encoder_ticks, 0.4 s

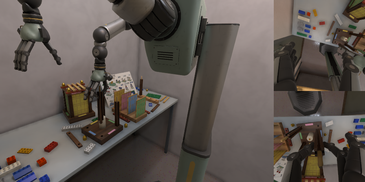R joints 98 -1 -109 101 -66 3 110, 412 87 303, 1 6 -100, 15 99 6, 16, tips 0 -19 145, 23 77 145, 0 14 146, -23 77 146. L joints 140 45 -136 109 -73 29 -126, 503 315 497, 1 0 -100, 0 -100 0, 126, tips 0 76 145, 23 -74 147, 0 -74 147, -23 -74 147. Torso joints 914. Base. Camera -96 644 604, 42 -84 -34, -89 -46 4
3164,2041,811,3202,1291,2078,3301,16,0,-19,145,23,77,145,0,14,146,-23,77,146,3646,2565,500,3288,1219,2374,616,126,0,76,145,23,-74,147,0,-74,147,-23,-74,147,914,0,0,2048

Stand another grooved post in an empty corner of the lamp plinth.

3100,2016,769,3157,1328,2023,3276,1,0,-5,139,23,76,145,0,-8,136,-23,75,146,3646,2565,500,3287,1219,2374,615,126,0,76,145,23,-74,147,0,-74,147,-23,-74,147,914,0,0,2048
